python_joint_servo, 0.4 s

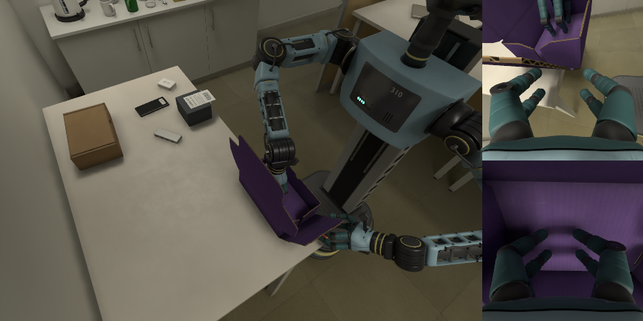R joints 97 15 -114 87 98 -68 -21, 467 -28 816, 1 0 -100, 0 100 0, 34, tips 19 -28 130, 19 22 129, -19 29 130, -19 -26 130. L joints -17 63 -4 119 109 -46 6, 406 185 842, 32 -81 -50, -94 -21 -26, 59, tips 18 37 131, 19 -38 130, -19 -37 131, -19 37 131. Torso joints 639. Base. Camera 826 298 1618, -34 -49 -80, -84 54 3
right.servo_j([1.685, 0.266, -1.997, 1.525, 1.703, -1.184, -0.358])
right.gripper.move(0.034)
right.move_thumb(0.019, -0.028, 0.130)
right.move_index(0.019, 0.022, 0.129)
right.move_middle(-0.019, 0.029, 0.130)
right.move_ring(-0.019, -0.026, 0.130)
left.servo_j([-0.299, 1.101, -0.074, 2.075, 1.908, -0.795, 0.111])
left.gripper.move(0.059)
left.move_thumb(0.018, 0.037, 0.131)
left.move_index(0.019, -0.038, 0.130)
left.move_middle(-0.019, -0.037, 0.131)
left.move_ring(-0.019, 0.037, 0.131)
torso.move(0.639)
base.move(0.000, 0.000, 0.000)

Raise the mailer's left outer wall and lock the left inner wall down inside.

right.servo_j([1.662, 0.256, -2.012, 1.506, 1.695, -1.174, -0.357])
right.gripper.move(0.042)
right.move_thumb(0.019, -0.029, 0.131)
right.move_index(0.019, 0.029, 0.131)
right.move_middle(-0.019, 0.029, 0.131)
right.move_ring(-0.019, -0.029, 0.130)
left.servo_j([-0.173, 1.129, -0.212, 2.251, 1.590, -0.647, 0.272])
left.gripper.move(0.061)
left.move_thumb(0.018, 0.036, 0.131)
left.move_index(0.019, -0.038, 0.131)
left.move_middle(-0.019, -0.035, 0.131)
left.move_ring(-0.019, 0.035, 0.131)
torso.move(0.638)
